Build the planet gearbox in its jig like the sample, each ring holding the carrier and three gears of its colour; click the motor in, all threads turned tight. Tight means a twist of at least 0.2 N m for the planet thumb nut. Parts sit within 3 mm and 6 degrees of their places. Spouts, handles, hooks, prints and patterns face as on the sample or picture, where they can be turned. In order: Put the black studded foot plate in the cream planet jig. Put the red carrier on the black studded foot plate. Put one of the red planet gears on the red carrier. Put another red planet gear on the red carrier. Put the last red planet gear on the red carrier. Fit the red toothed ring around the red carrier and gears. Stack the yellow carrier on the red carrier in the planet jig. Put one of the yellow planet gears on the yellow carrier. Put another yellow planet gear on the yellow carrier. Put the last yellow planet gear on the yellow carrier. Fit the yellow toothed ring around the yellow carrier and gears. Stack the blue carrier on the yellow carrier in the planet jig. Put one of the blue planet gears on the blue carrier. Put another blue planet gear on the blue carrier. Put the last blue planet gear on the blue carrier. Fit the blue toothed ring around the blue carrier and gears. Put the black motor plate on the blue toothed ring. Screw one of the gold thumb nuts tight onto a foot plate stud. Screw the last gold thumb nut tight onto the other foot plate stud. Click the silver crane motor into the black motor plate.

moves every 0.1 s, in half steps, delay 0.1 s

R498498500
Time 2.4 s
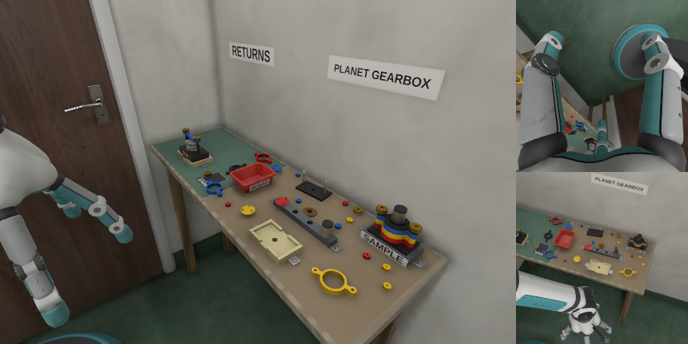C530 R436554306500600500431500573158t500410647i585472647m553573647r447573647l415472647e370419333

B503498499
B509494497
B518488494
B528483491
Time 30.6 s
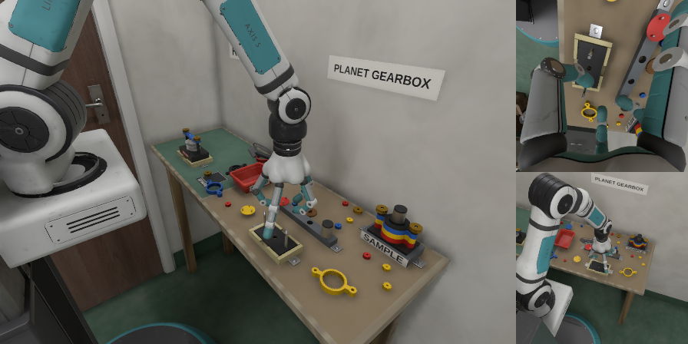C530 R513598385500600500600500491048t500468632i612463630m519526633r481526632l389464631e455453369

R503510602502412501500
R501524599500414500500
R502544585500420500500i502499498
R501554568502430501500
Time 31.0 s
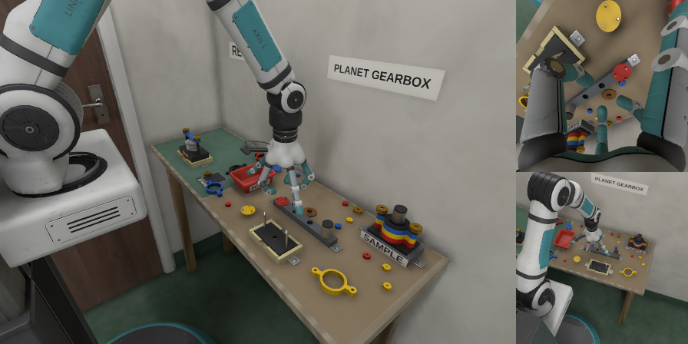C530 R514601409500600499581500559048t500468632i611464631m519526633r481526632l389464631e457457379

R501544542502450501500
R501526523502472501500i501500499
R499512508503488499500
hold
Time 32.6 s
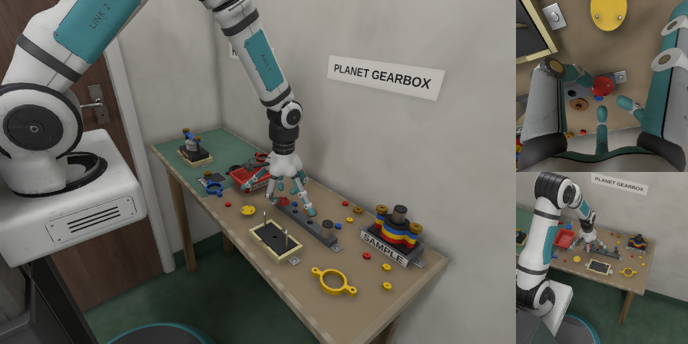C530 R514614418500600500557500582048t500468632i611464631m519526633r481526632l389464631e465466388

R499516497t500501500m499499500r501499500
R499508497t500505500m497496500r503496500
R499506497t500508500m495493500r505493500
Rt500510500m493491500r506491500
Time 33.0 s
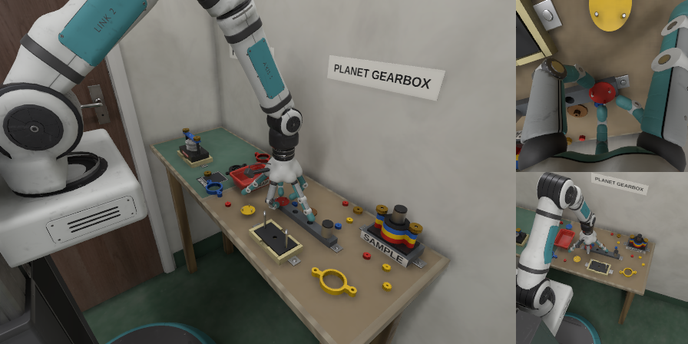C530 R514618418500600500557500582043t500471632i611464631m518524633r483524632l389464631e467469390

Rt500506500m497496500r503496500
Rt500502499m499499499r500500499l498499498
Rt500504497i499500500m498498497r502498497l500500499
Rt500504496i497501503m498497497l503501503
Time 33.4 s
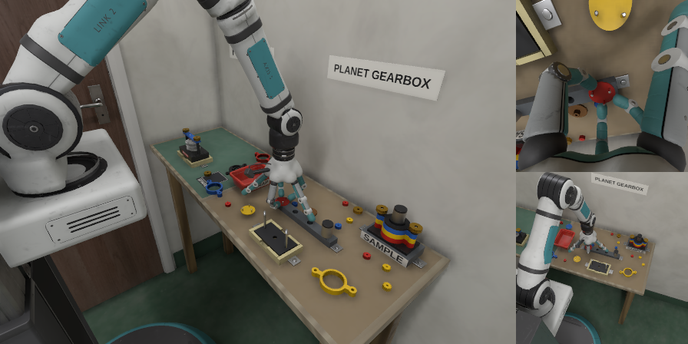C530 R515618418500600500557500582036t500474634i611464631m515521634r485521633l389464630e467469390

Rt500504497i496501504l505502504
Ri496501503r502497498l505502504
R499490497t500505497i495502504l505502504
R499478497i496501503l506502505
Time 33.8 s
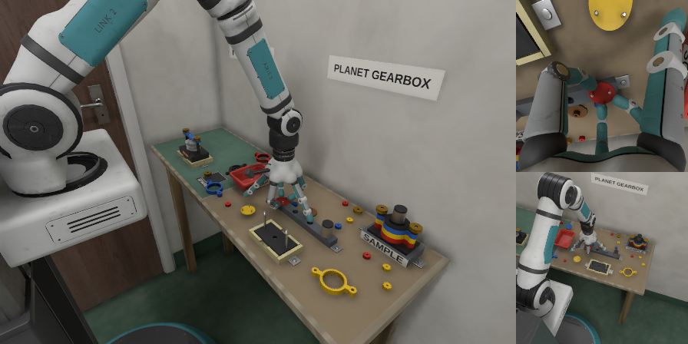C530 R515618418500600500557500582036t500474633i606466636m515521633r485521633l394466635e467469390

R499456497i498501501l506502504
R498436493i499500501l506502504
R497426478
R493432458l505501503
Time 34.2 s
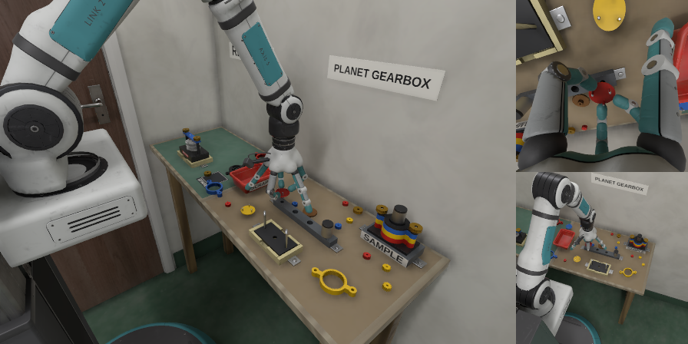C530 R514608417500600500557500582036t500475633i599468641m515521633r484521633l401468640e463464387

R487452431
R481474410499502502500
R478488394
R477498389
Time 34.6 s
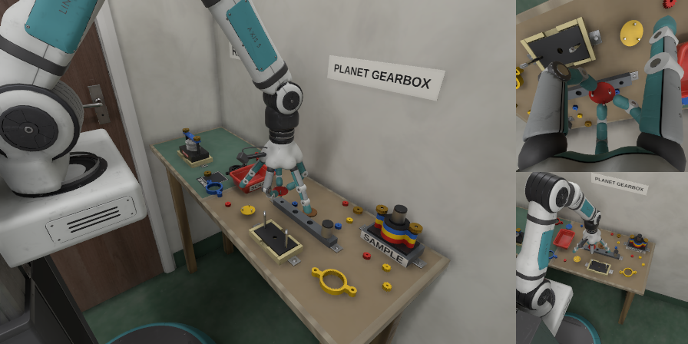C530 R511599401500600501558500581036t500475633i600467640m515521633r484521633l405469643e456456377

R480512401498502499500
R485526424
R490544453
R493554475r503497498l501501501
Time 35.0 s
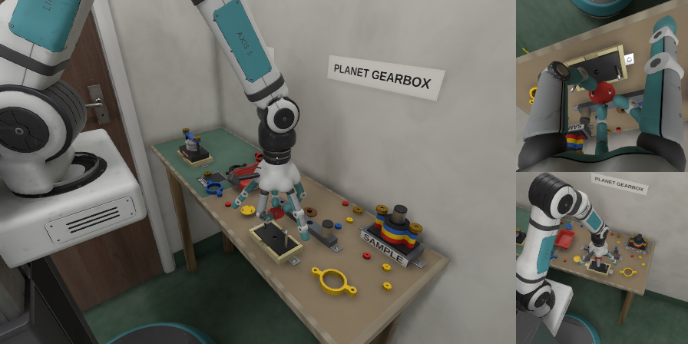C530 R508602384500600500559500581036t500475633i600467640m515521633r484521633l405469643e455453369

R497544489
R499526496
R498512499l499500499
hold
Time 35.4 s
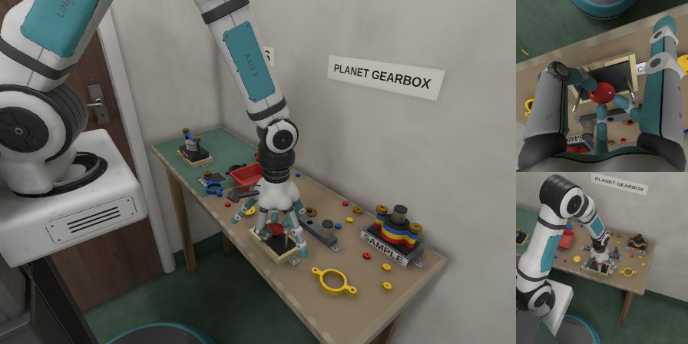C530 R507611380500600500559501581036t500475633i600467640m515521633r484521633l406470644e462458369

hold
Rl502500501
hold
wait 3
R501500498500494500500
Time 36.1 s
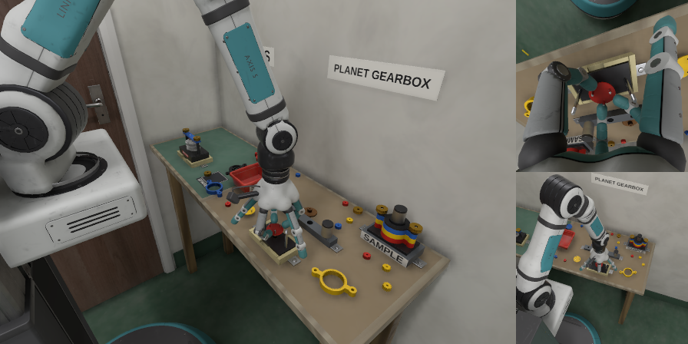C530 R507611381500600500559500581036t500475633i600467640m515521633r484521633l408470644e462458370

R501504498500484500500
R501508498502482501500
R498510499
R498510499
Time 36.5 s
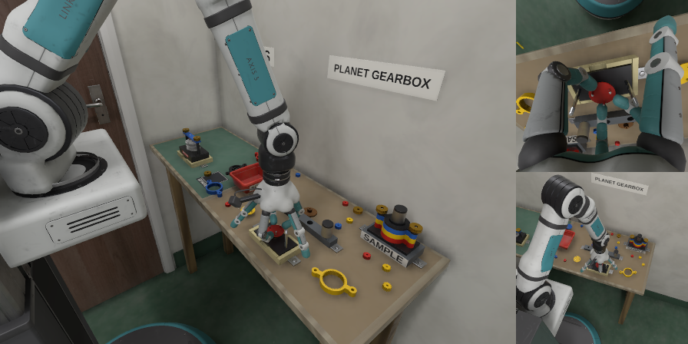C530 R507613381499600500551500586036t500475633i600467640m515521633r484521633l408470644e463459370

R498510499
R499510497
R499510497
R501510498
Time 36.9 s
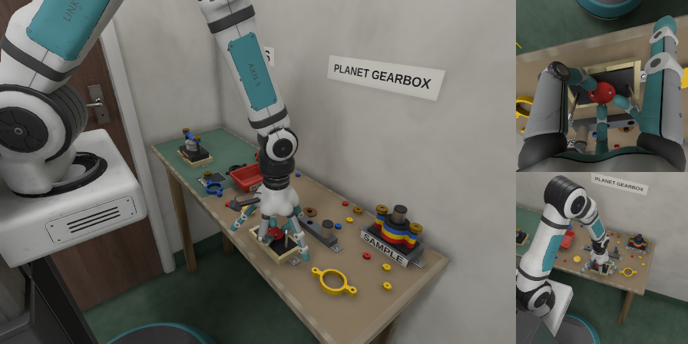C530 R507615381499600500551500586036t500475633i600467640m515521633r484521633l408470644e465460370

R500510500
R498508499
hold
hold
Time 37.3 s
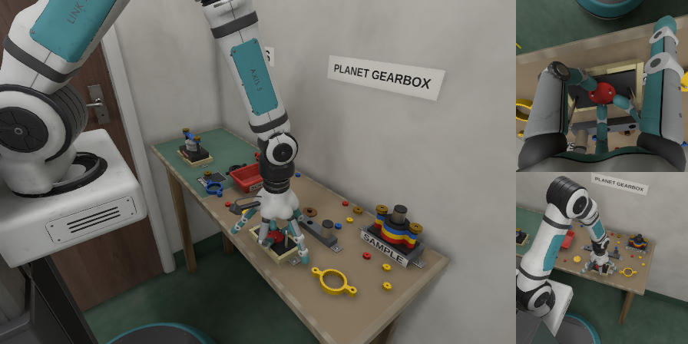C530 R507617381499600500551500586036t500475633i600467640m515521633r485521633l408470644e467462370

hold
Rt500502499m499498499r502499499
Rt500499500m500499500r500499500
R499496497m500501500r500501500
Rt500499500m501501500r499501500
R498496499t500498500i502500499m501502500r499502500l497499499
Rt500495500i507498495m503504500r497504500l489497493
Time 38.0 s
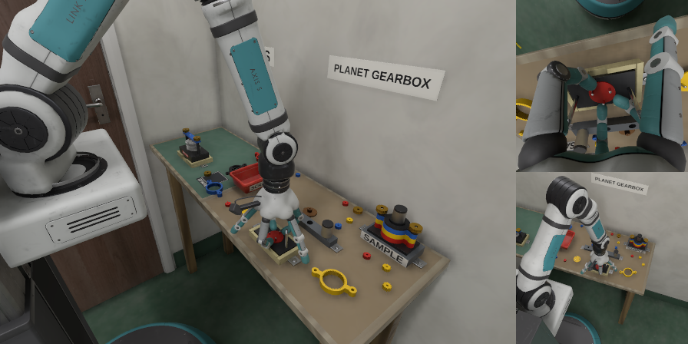C530 R507617380499600500551500586037t500474633i600467640m516522633r484522633l407470644e467462370

Rt500495500l489497493
hold
Ri504499497l488496490
R499490497i504499497l491497492
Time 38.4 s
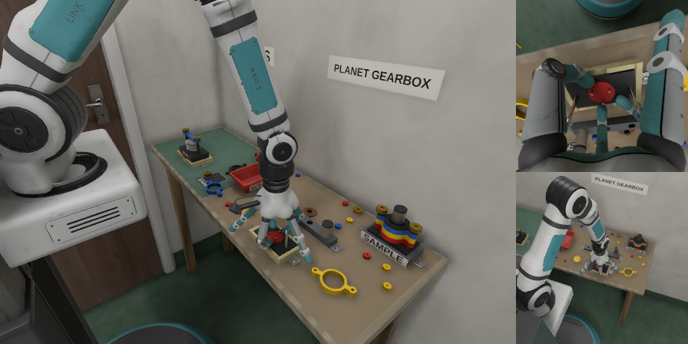C530 R507617381499600500551500586046t500469633i605466636m518525633r482525633l397467638e467462370

R498478499t500501500i507498493m499498500r501498500l491497492
R495456503t500504500i506498494m497495500r503495500
R491436510500502500500t500508500r505493500l495498495
R477426524500506500500t500509500m497496500r503496500
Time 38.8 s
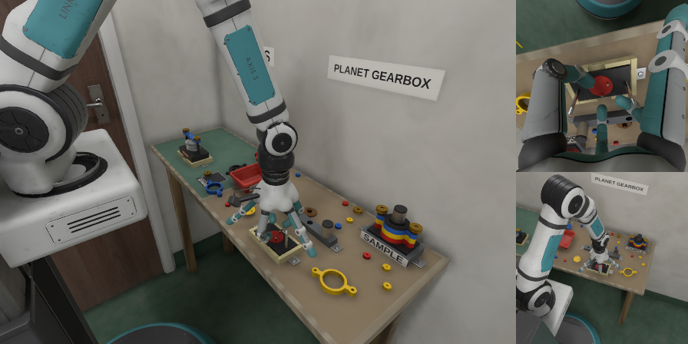C530 R507612381500600500551500586044t500470633i608465633m517524633r483524633l390464632e463459370

R466428541500508500500m496496500r503496500
R449446561500510500500t500501499m498498499r501499499
R438468574500512500500t500502498i502499498m497496498r503496498l500500499
R431490583500512500500t500499500i504498496m500499500r501500500l497499497
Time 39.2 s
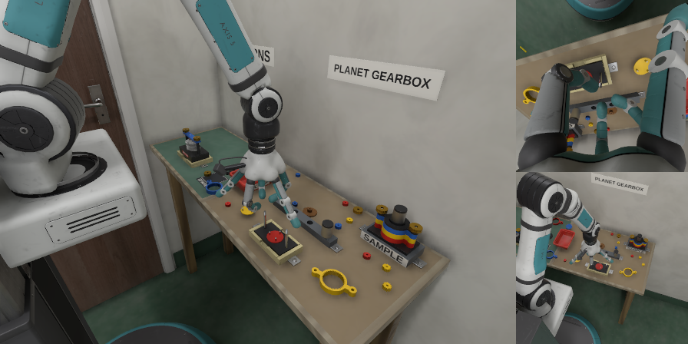C530 R498598392500600500556500583030t500478632i609465633m513519633r486519632l391464632e448450370

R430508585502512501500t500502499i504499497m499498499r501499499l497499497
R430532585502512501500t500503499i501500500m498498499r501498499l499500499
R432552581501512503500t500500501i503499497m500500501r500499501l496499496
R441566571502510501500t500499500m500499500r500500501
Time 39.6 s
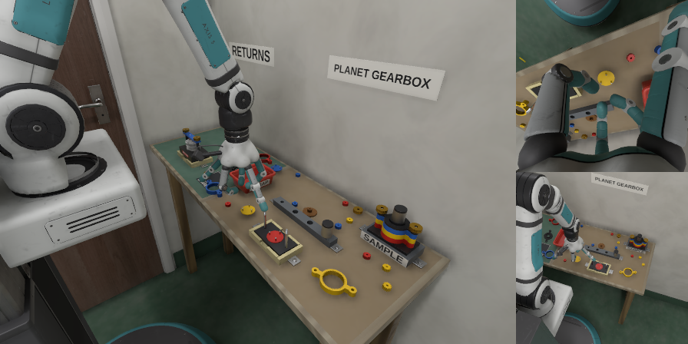C530 R485600408501600500563500578026t500479631i611464631m512517632r488517631l392465633e442449378

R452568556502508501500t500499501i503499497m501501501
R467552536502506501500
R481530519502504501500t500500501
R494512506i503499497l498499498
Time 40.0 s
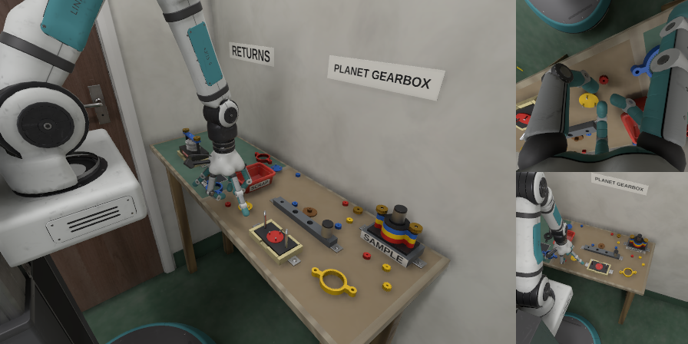C530 R475613420500600499568500574026t500479632i610464632m512517632r488517632l392465633e447456392

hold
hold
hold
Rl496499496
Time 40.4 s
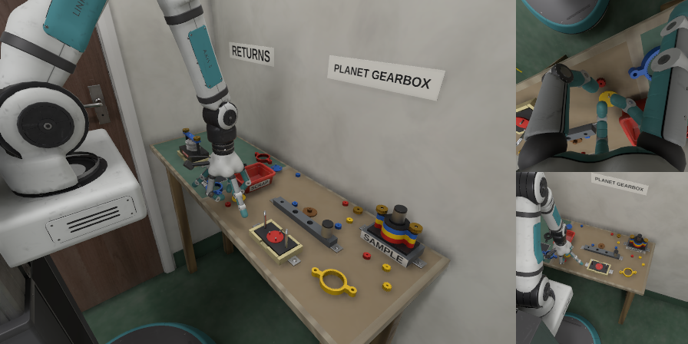C530 R474614422500600500568500573026t500479633i611464631m513517633r488517632l392465634e447457394

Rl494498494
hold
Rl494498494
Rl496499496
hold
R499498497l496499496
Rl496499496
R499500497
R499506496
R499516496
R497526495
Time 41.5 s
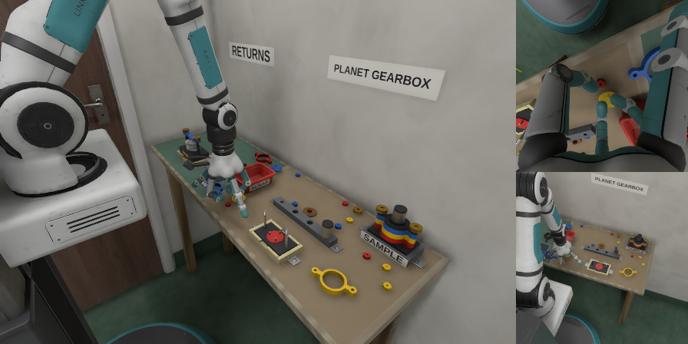C530 R474615422500600500568500573026t500479633i611464631m513517633r488517632l390464632e448458394

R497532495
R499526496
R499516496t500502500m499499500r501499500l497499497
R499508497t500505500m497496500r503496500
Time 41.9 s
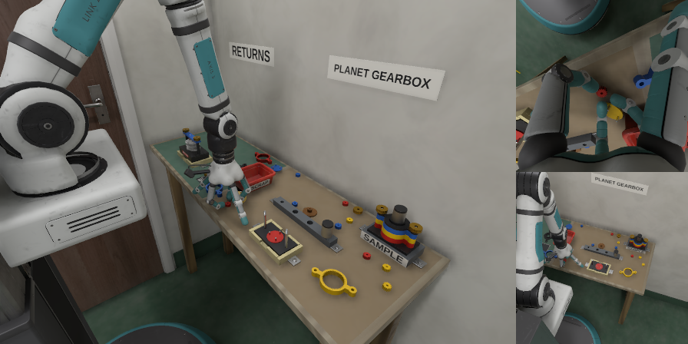C530 R474621421500600500568500573026t500479633i611464631m513517633r488517632l390464632e451462398

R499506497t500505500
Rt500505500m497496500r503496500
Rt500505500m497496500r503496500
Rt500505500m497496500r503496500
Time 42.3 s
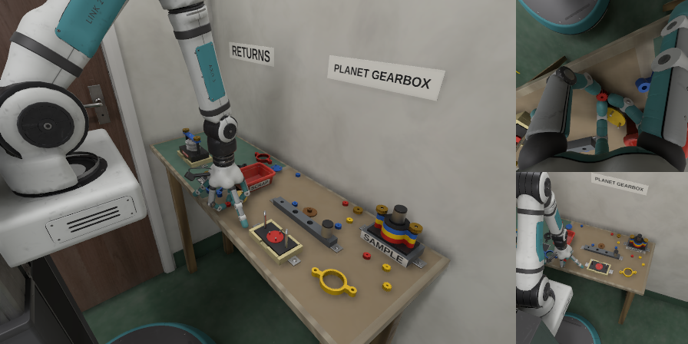C530 R474623421500600500568500573018t500483633i611464631m510514633r490514632l390464631e452463399

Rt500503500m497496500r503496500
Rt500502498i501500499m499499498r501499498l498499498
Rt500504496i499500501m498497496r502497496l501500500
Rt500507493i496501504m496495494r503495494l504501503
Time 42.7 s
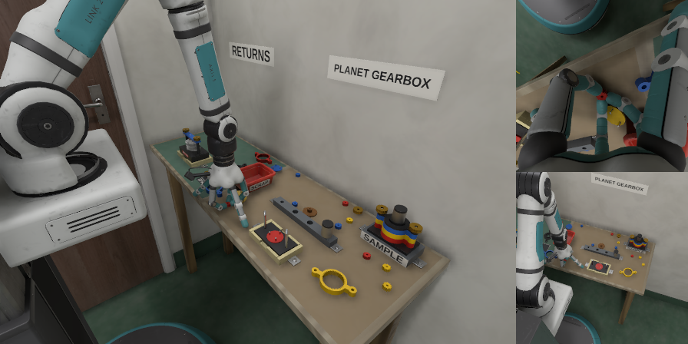C530 R474623421500600500568500573012t500486634i611464631m508511634r492511634l389464631e452463399

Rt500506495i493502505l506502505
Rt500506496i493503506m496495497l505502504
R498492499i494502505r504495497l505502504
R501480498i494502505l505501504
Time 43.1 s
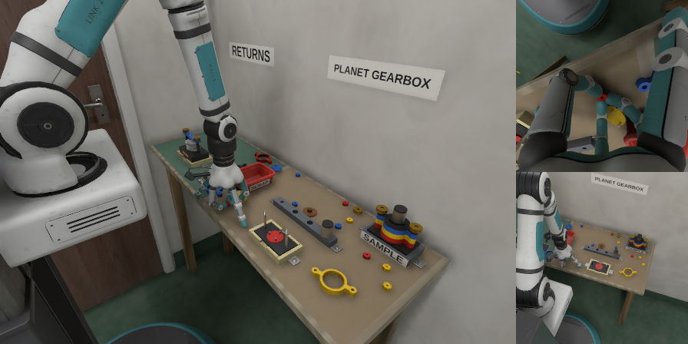C530 R474623421500600500568500573011t500487632i606465635m508511632r492511632l394466635e452463399

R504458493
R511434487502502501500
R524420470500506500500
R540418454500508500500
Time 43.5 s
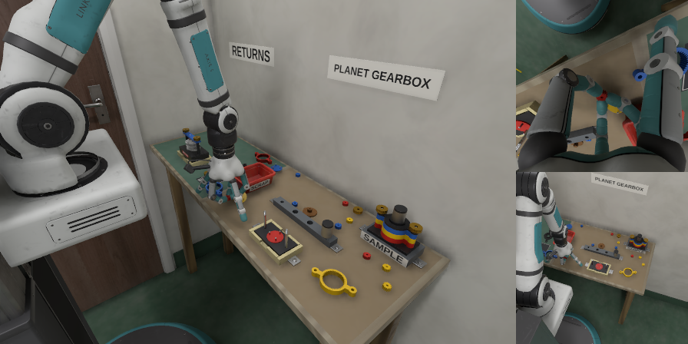C530 R475614420500600500569500573011t500487632i600467640m508511633r492511632l400467640e448457393

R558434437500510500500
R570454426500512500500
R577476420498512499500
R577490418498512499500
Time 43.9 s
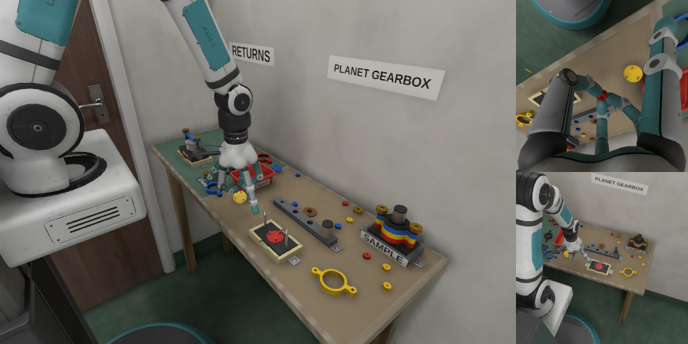C530 R486600408500600501574499568011t500487632i600468640m508511633r492511632l400467640e444450379

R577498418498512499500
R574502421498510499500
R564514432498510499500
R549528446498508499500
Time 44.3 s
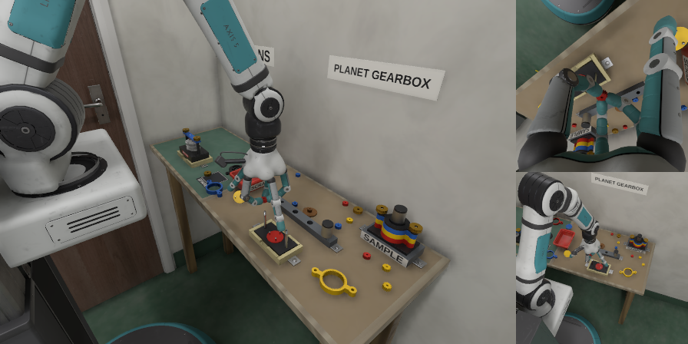C530 R503599391500600500579500561011t500487632i600468640m508511633r492511632l400467640e451451371

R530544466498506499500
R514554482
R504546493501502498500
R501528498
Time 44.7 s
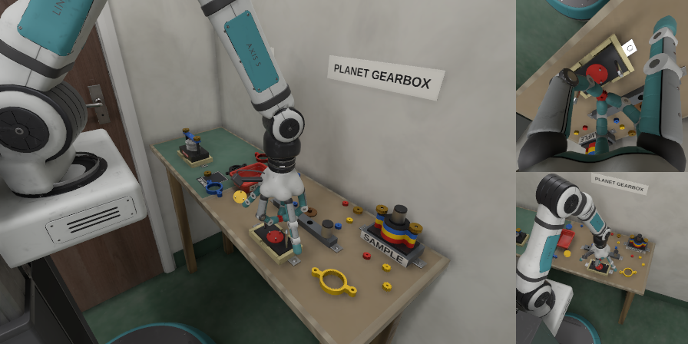C530 R510608383499600500582501558011t500487632i600468640m508511633r492511632l400467640e461457370

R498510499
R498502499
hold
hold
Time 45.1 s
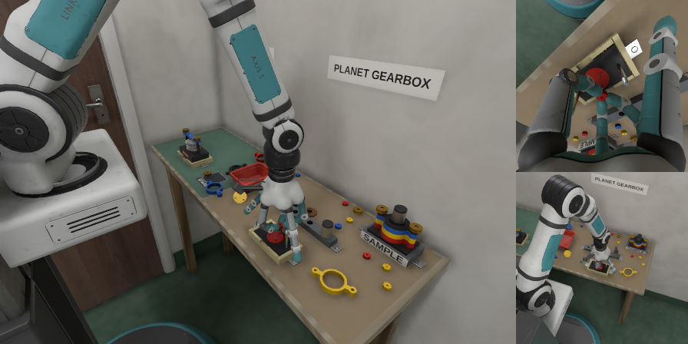C530 R510612383500600500582500557011t500487632i600468640m508511633r492511632l400467640e464459370

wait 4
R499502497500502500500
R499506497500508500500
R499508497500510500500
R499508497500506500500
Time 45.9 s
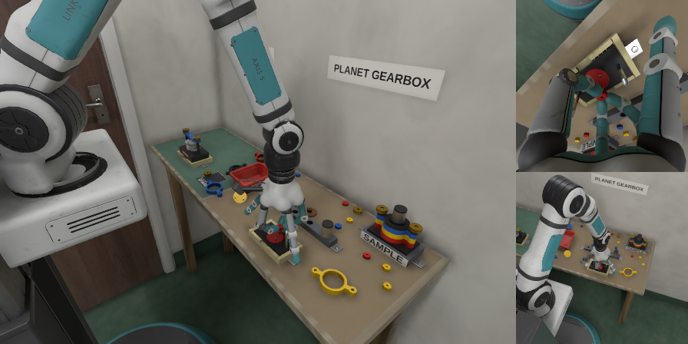C530 R510613383500600500584500554011t500487632i600468640m508511633r492511632l400467640e464460371

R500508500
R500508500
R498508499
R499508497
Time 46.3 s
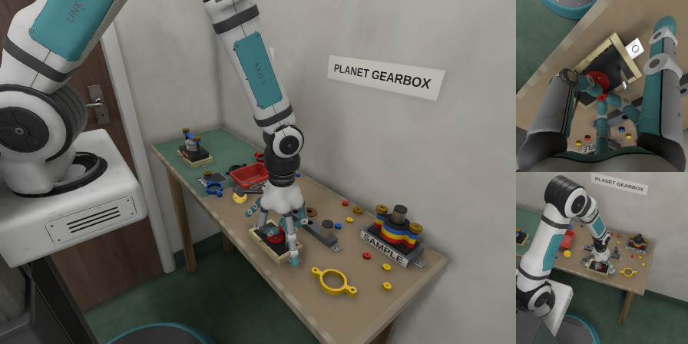C530 R511615383500600500585500553011t500487632i600468640m508511633r492511632l400467640e466461371

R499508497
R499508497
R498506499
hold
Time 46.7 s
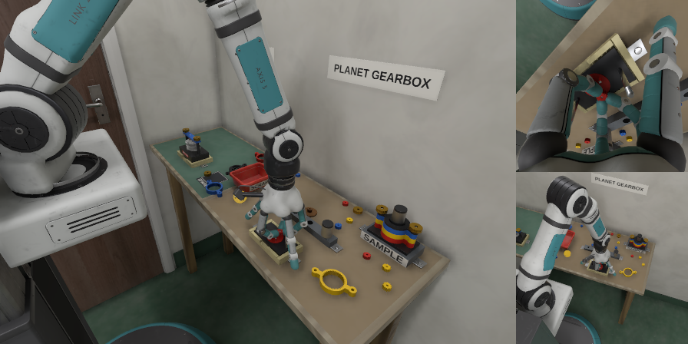C530 R510617382500600500585500553011t500487632i600468640m508511633r492511632l400467640e467463371

hold
hold
Rt500503499m498497498r502497498
Rt500499500m500499500r500499500
R499496497m500501500r500501500
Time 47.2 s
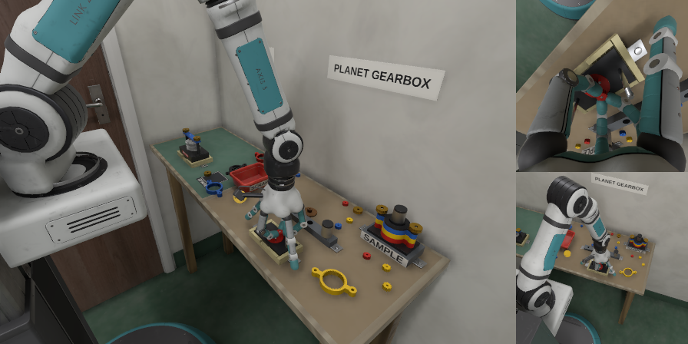C530 R510617383500600500585500553011t500487633i600468640m508511633r492511633l400467640e468463371

Rm500501500r500501500
Rt500500499m501501499r499501499
R500498500t500499499m501501499r499501499
Rt500495499i501500499m503504499r497504499l499500499
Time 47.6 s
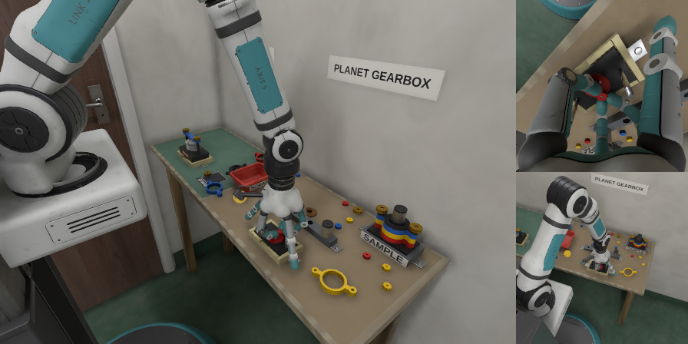C530 R510617382500600500585500553014t500485633i600468640m509512633r491512633l400467640e467463371

Rt500493500i506498495m503505500r497505500l494498495
Ri505498496l490497492
Rt500498501i512496490
R499490497l493498494
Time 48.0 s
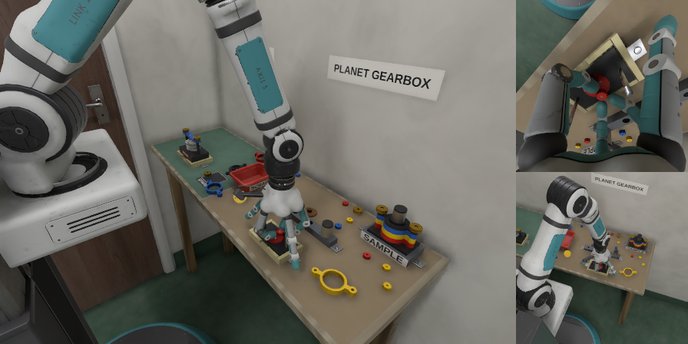C530 R511617383500600500585500553026t500479632i601467639m512517632r488517632l393465635e467463371

R499478497l496499496
R501456496500506500500i507498494l497499497
R507440492498514499500i506498494
R518436483499532497500i504499496
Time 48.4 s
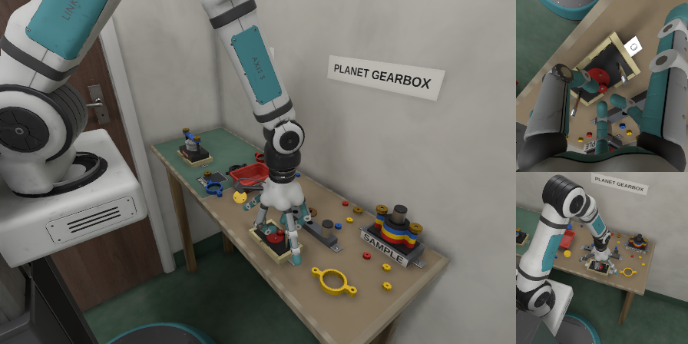C530 R511610382500600500586500550026t500479633i610464632m512517633r488517632l388464630e464460370

R528446473497550497500i503499497
R542466461497566497500i502499498
R551484452496578494500
R555494446496582492500i503499497
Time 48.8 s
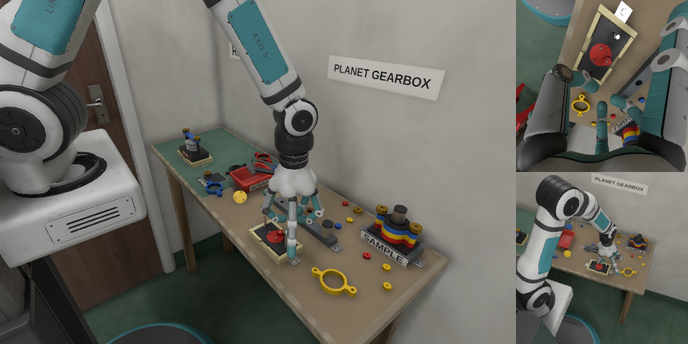C530 R518601376502600497599499512026t500479633i611464631m512517633r488517632l388463630e459455367

R558498445497582491500
R558500445499582491500
R558498445499582491500
R556498445499582489500
